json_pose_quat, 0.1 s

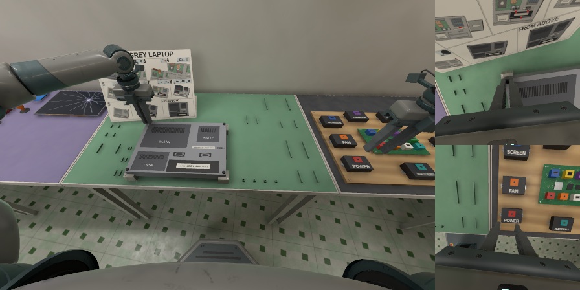R 454 -506 138, 0 0 -100, -10 -100 0, 40. L 640 327 64, -1 0 -100, -1 -100 0, 10. Base. Camera 130 1 545, 62 2 -78, 3 -100 0
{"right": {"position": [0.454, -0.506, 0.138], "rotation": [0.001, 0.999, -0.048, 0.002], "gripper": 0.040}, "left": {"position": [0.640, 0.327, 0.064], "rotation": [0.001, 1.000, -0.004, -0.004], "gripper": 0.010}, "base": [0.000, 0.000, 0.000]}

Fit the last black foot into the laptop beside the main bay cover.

{"left": {"position": [0.640, 0.326, 0.064], "rotation": [0.001, 1.000, -0.004, 0.000], "gripper": 0.022}}
